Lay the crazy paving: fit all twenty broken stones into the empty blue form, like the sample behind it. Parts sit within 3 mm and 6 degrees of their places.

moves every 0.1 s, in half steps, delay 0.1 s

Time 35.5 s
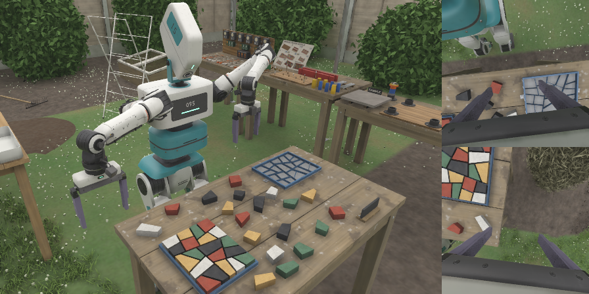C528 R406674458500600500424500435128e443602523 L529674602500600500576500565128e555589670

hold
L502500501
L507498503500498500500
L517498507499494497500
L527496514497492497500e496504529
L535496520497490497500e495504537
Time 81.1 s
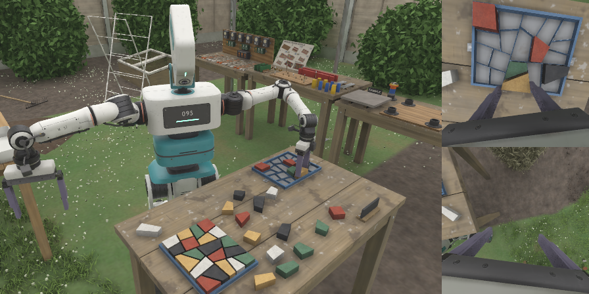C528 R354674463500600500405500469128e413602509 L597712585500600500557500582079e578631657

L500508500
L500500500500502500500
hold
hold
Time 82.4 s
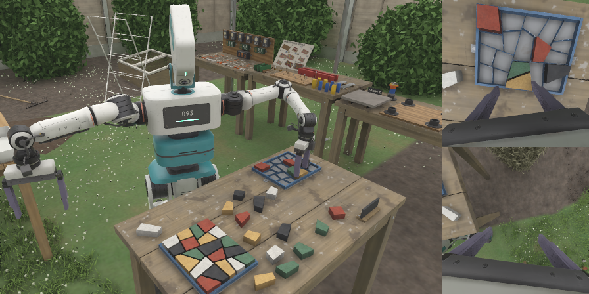C528 R354674463500600500405500469128e413602509 L595710583500600500558500581089e578631656

L414490412500514500500
L407498407500514500500
L405500407500514500500
L406500405499514502500
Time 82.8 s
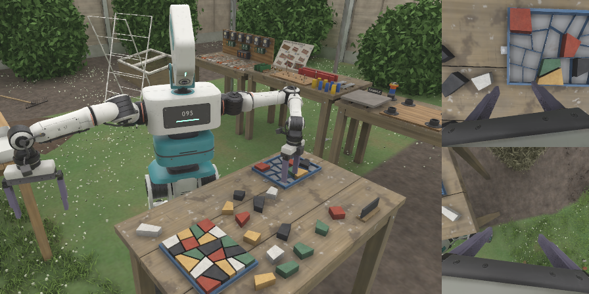C528 R354674463500600500405500469128e413602509 L575707563501600500566500575089e586634640

L406500405499514502500
L406500405500514500500e508518366
L406500405500514500500e494512362
L406500405499514502500e479510362
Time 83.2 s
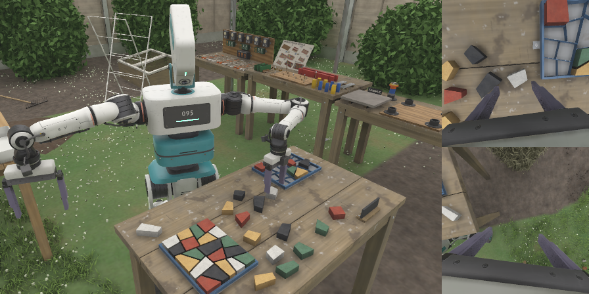C528 R354674463500600500405500469128e413602509 L557707545501600500573499569089e590639612

L403500406499514502500
L405500407497514501500
L407500407497514501500
L412502412497514501500
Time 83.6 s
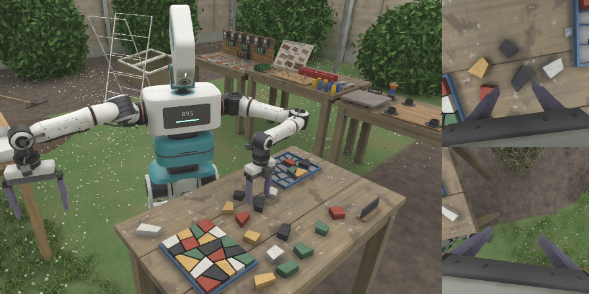C528 R354674463500600500405500469128e413602509 L537707525501600501579499561089e584642583

L430508430497512501500
L452516451497508501500
L474520474
L491518492
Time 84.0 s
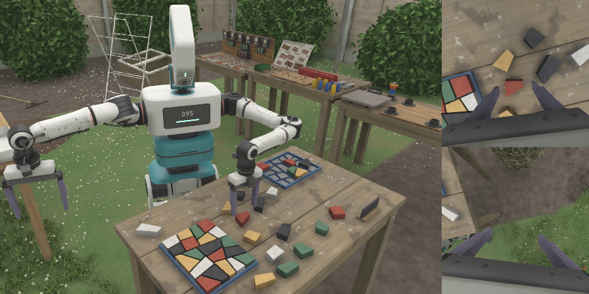C528 R354674463500600500405500469128e413602509 L521709509500600500584500554089e572644565

L500510500
hold
hold
hold
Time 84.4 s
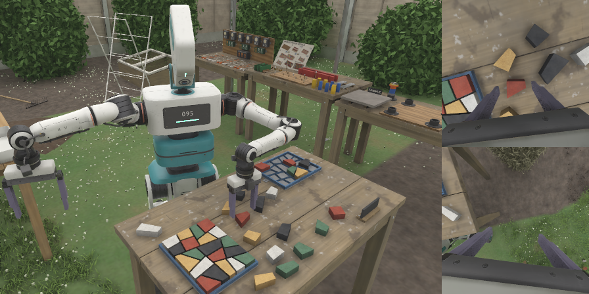C528 R354674463500600500405500469128e413602509 L520711509500600500584500554089e571645564

L502512501500500500488
L505522504
L503524503
L502518501
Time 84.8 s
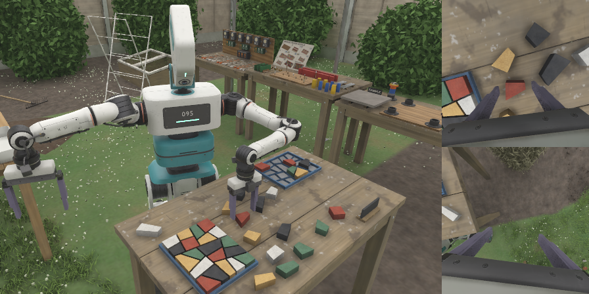C528 R354674463500600500405500469128e413602509 L521714509500600500584500554088e571646565

L501510498
hold
hold
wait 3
L500500500500502500460
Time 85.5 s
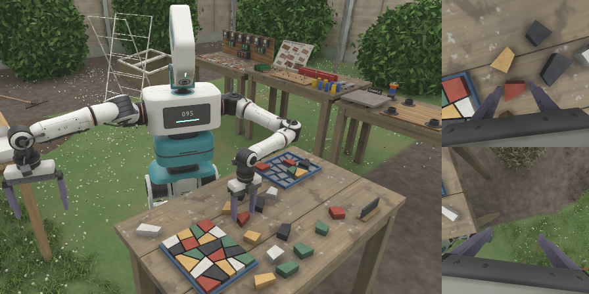C528 R354674463500600500405500469128e413602509 L521716509500600500584500554077e571647565

L500500500500502500460
L500500500500500500460
hold
L500500500500500500460
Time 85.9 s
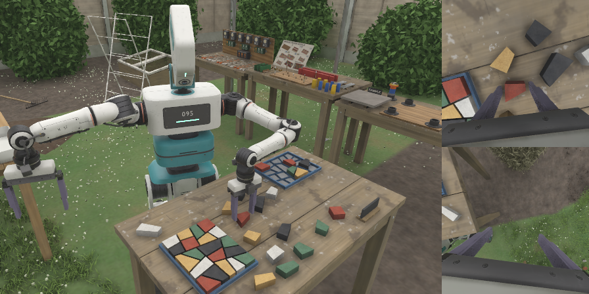C528 R354674463500600500405500469128e413602509 L521716509500600500585500553062e571647565

L500500500500500500490
L500488500500500500490
L500464500500500500490
L512442512500488500500
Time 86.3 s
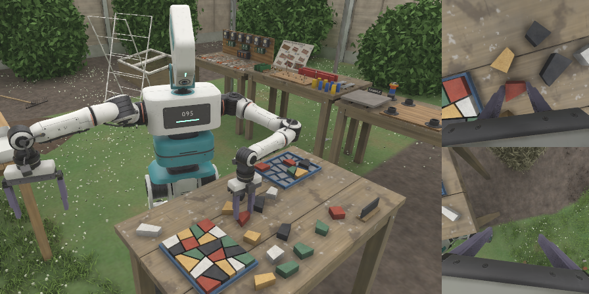C528 R354674463500600500405500469128e413602509 L521714509500600500585500553058e571647565

L533432534500466500500
L559446556500442500500
L577470575502424501500e555480585
L586488583502414501500
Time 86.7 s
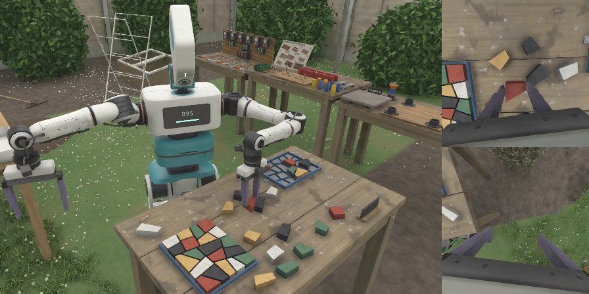C528 R354674463500600500405500469128e413602509 L530702518500600499564501577058e578641572

L589496587502410501500
L588500588502410501500
L588500588502410501500
L589500587501410498500
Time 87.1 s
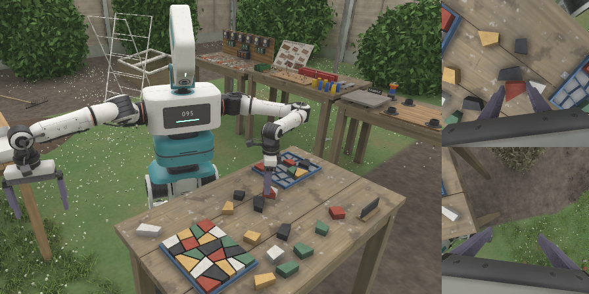C528 R354674463500600500405500469128e413602509 L547701534500600499510501599058e588639597

L589500587501410498500
L589500587502410501500
L587500586502412501500
L590498585501412498500
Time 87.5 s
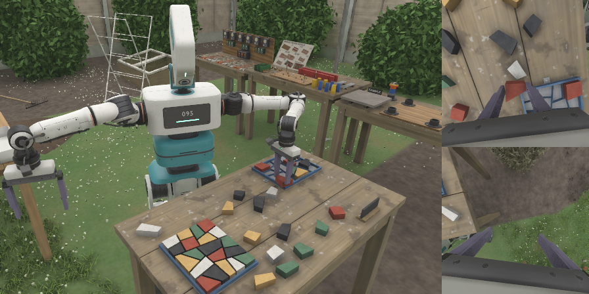C528 R354674463500600500405500469128e413602509 L566701553500600500445500584058e590637625

L589498587501410498500
L589498587500410500500e465486590
L589500587500412500500e462494582
L587500586500412500500
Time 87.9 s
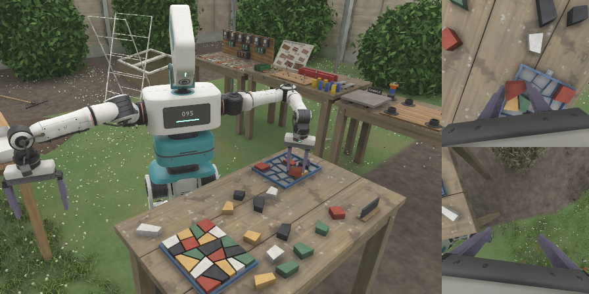C528 R354674463500600500405500469128e413602509 L588701574500600499403500523058e583633647

L587500586503410499500
L587500586503412499500
L586500583501416498500
L575504574501426498500
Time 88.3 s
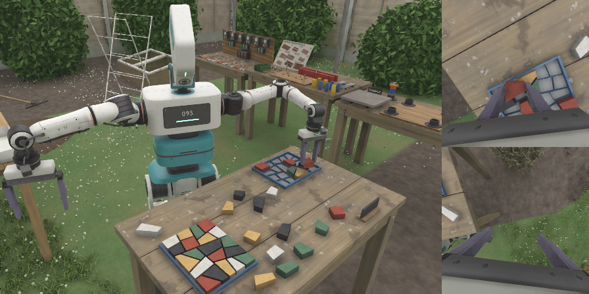C528 R354674463500600500405500469128e413602509 L607701593499600500410499457058e576631660

L559510556501442498500e491500511
L536514533501464498500e495504507
L514516513501486498500e500502500
L503512503e500500500
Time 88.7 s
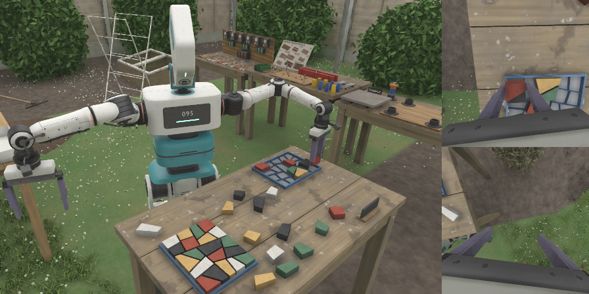C528 R354674463500600500405500469128e413602509 L618704603500600500432500427058e573630664

L500506500500500500500
hold
hold
hold
L497504497
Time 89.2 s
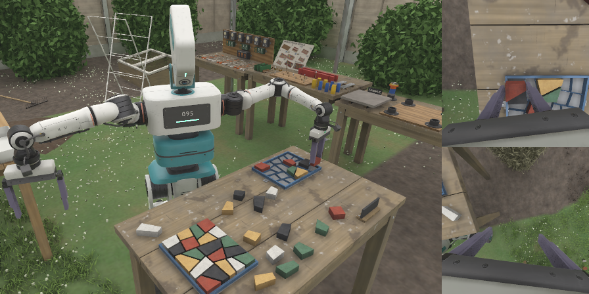C528 R354674463500600500405500469128e413602509 L618705604500600500432500427058e573631664

L497514497
L498530499
L499542502
L500534500
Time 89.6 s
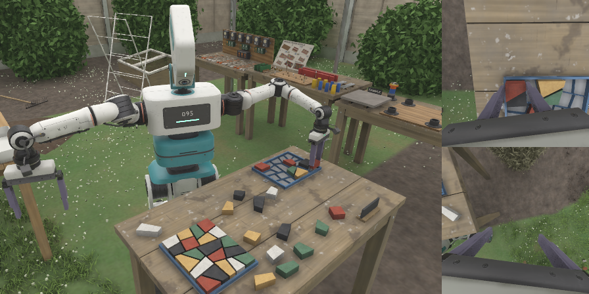C528 R354674463500600500405500469128e413602509 L617710603500600500432500427058e573630663

L500520500
hold
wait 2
L500500500500500500510
hold
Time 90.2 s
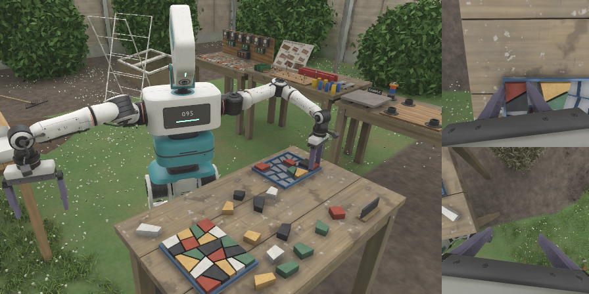C528 R354674463500600500405500469128e413602509 L617714603500600500432500427058e574630663

hold
hold
L500492500
L500478500
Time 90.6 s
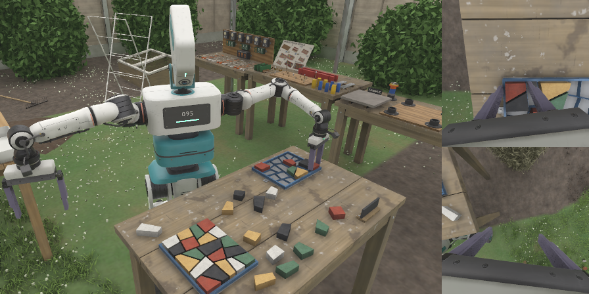C528 R354674463500600500405500469128e413602509 L617714603500600500432500427068e574630663

L500468500
L500466500
L500472500e499508502
Le499508502
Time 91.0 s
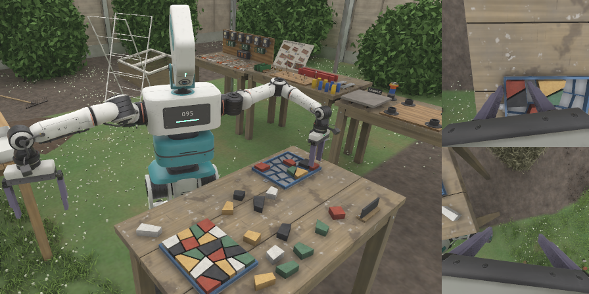C528 R354674463500600500405500469128e413602509 L617709603500600500432500427068e573630663

hold
hold
hold
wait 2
R499500502502498501500
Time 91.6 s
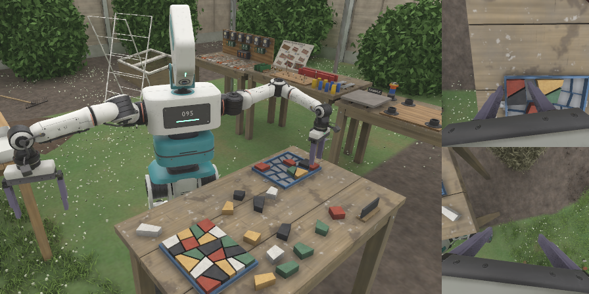C528 R354674463500600500405500469128e413602509 L617707603500600500432500427068e573631664

R496502505502496501500
R493502506503494503500
R492502508503492503500
R492502509506490502500e502510496
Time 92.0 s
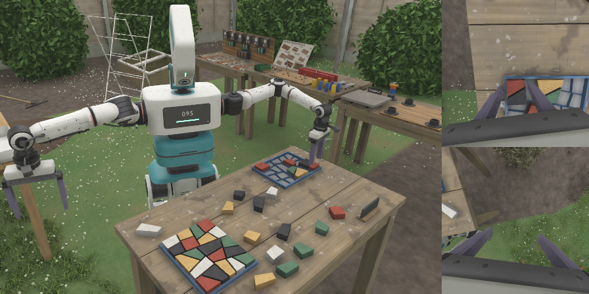C528 R353675464498600502406499466128e413603509 L617707603500600500432500427068e573631664

R491502511506488502500e502514494
R488502512507486505500e502512494
R487502514507486505500e502512494
R487502516509484504500e502514494
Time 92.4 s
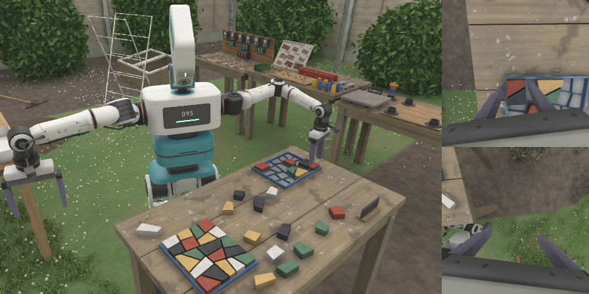C528 R350675467495600506410498457128e413605508 L617707603500600500432500427068e573631664

R486502518509482504500e502514494
R483502519511480505500e502516494
R482502521511478505500e502518494
R482500521513478506500e501520492
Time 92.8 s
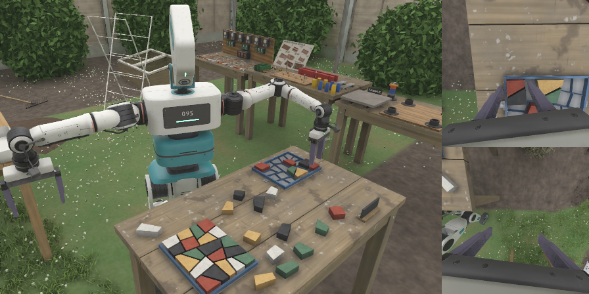C528 R347675470491599512417499444128e414608507 L617707603500600500432500427068e573631664

R482498523515476505500e502518494
R481498524515474505500e503522493
R480498526515474505500e505524493
R482496527518472503500e505526493
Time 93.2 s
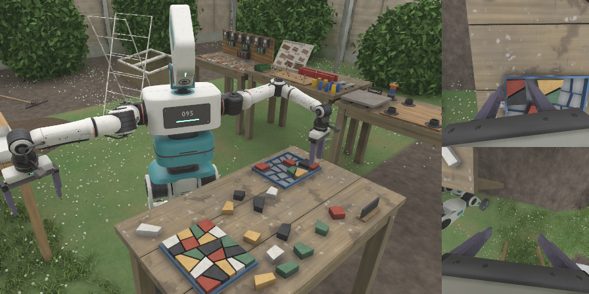C528 R343675476484597520429503430128e414612505 L617707603500600500432500427068e573631664

R482494527521470502500e503526493
R482494527523470501500e502526494
R481492529523470501500e504528495
R481490529526468500500e501536492
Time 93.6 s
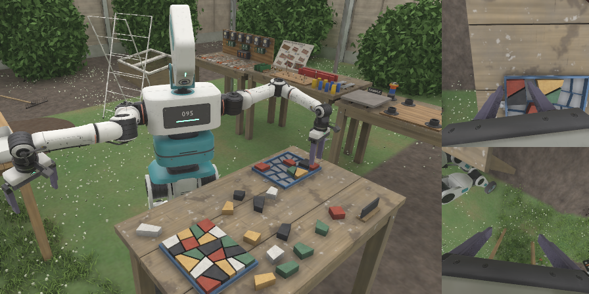C528 R339674481477592531446515417128e415617504 L617707603500600500432500427068e573631664

R483488530529466499500e501536492
R483486530529466498500e502534494
R485484529530468496500e502534496
R488482528533468495500e502536496
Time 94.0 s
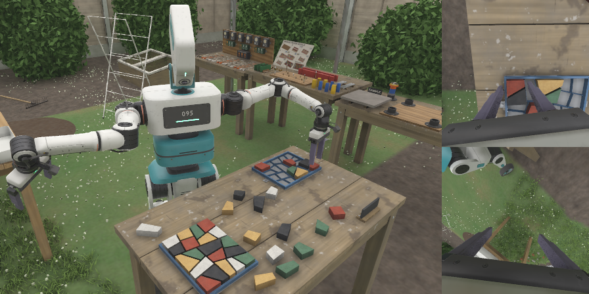C528 R335671488469585543468533411128e416625503 L617707603500600500432500427068e573631664

R488480528535466495500e507536499
R491478526536466492500e506540501
R494476528537468490500e504540500
R495474526540470489500e502540501
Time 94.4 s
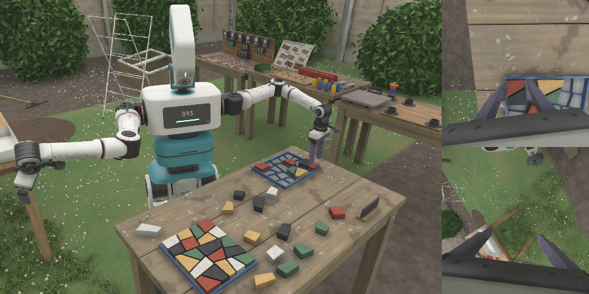C528 R333666494461574555493557418128e417633502 L617707603500600500432500427068e573631664

R497474523542470488500e498540499
R500472520543470486500e499544502
R503468519546472485500e500544504
R504466517546474485500e498546506
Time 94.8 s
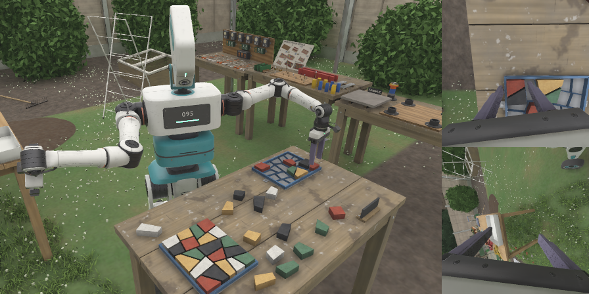C528 R333660499453558566516579441128e417642503 L617706603500600500432500427068e573631664

R506464511548474486500e495554507
R508458508549476487500e489554506
R506450501550478489500e483554508
R501440492550480495500e474552509
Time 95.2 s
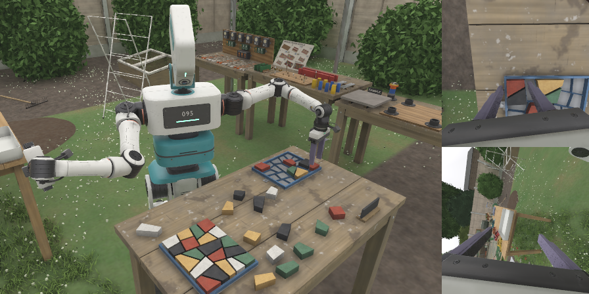C528 R334652501445538574533592477128e417653504 L617707603500600500432500427068e573631664

R498434480543480506500e467552510
R494430469533482519500e461546509
R493426460525482528500e455538509
R495424452522482536500e451530507
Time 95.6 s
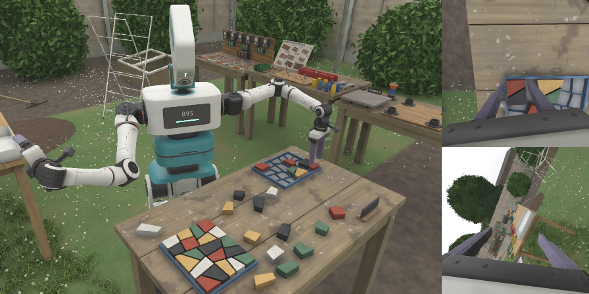C528 R334637496432511573526596510128e410663506 L617707603500600500432500427068e573631664

R499426447519480541500e449528506
R508430442519478541500e446528509
R517436435523478543500e444526513
R525446432527480544500e443524515
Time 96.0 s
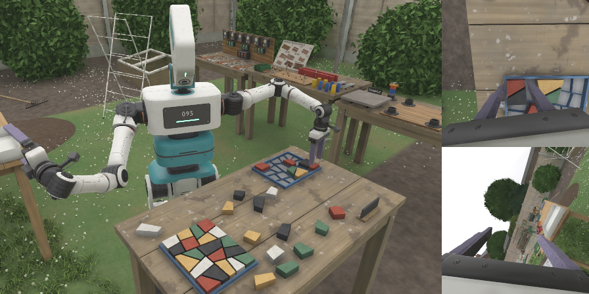C528 R335621484423479561494596526128e399669508 L617707603500600500432500427068e573631664

R533460429528480545500e443524517
R540470428527478549500e439522519
R542480433520474559500e431522524
R540488443508464571500e420520533
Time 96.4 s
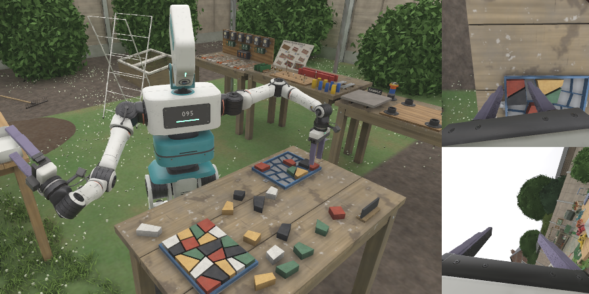C528 R341613470428447544462584539128e387674511 L617707603500600500432500427068e573631664

R535494459498452575500e417514536
R529494478489442570500e423506536
R526494491486438562500e433502534
R523496497488436554500e441498531
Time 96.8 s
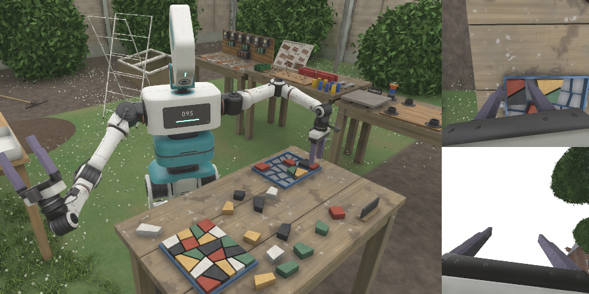C528 R349612461458412523411545512128e370677519 L617706603500600500432500427068e573631664

R522498499491432551500
R523500501495430548500
R525504502498428545500
R527506503503428543500
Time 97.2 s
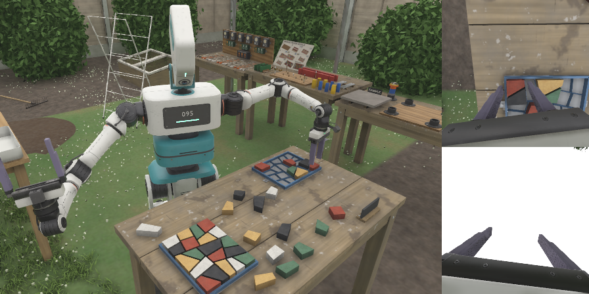C528 R355612460484402513408509462128e357676525 L617707603500600500432500427068e573631664

R528508501508426541500
R528512501514426539500
R528518501519426537500
R530522500523426536500
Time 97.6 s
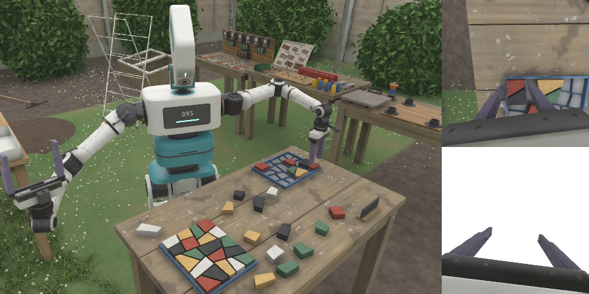C528 R361614461510401504443491418128e347672532 L617707603500600500432500427068e573631664

R530526500529426534500e466476529
R530530502535426530500e466474529
R528534501540428528500e466468529
R530536502545430528500e467464525
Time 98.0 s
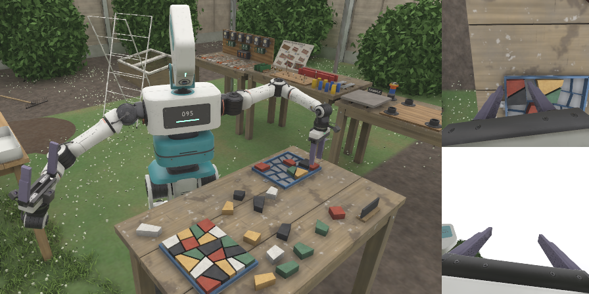C528 R367620461535407493496506400128e339666538 L617707603500600500432500427068e573631664

R533542505549432528500e470462524
R536548511553432528500
R551560522557432534500
R588580549549434547500
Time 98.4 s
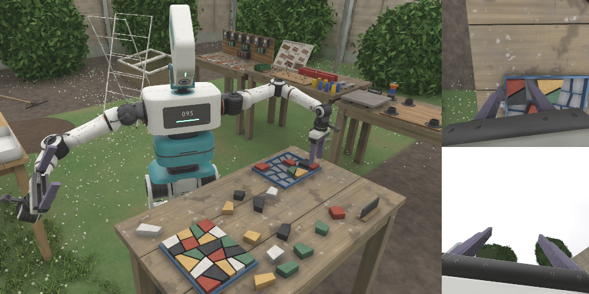C528 R375630463560422484539546420128e332657543 L617707603500600500432500427068e573631664

R620588580510452557500
R626574596460476548500e502494494
R610552593427490532500e510506482
R588536584414494517500e514512478
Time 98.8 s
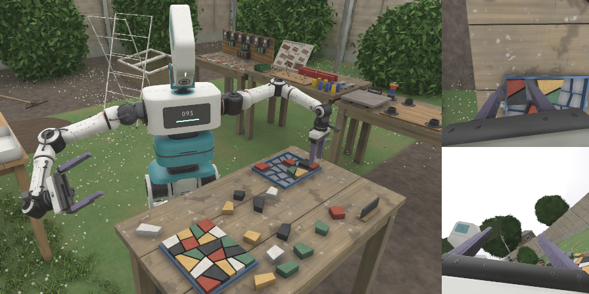C528 R399646480586449505539559429128e330651545 L617707603500600500432500427068e573631664

R574530576412494507500e517516477
R566528570412494501500e517514477
R556528566413492495500e517510475
R547530562415490489500e518508473
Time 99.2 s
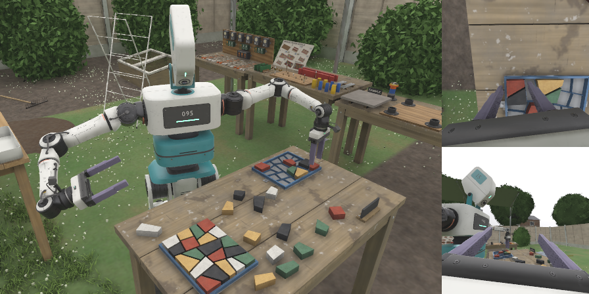C528 R414653496587467537541506409128e333654540 L617707603500600500432500427068e573631664

R543532556419486487500e518504473
R538534553419484485500e517502475
R531534548421482481500e517500477
R526536542422480479500e517498477
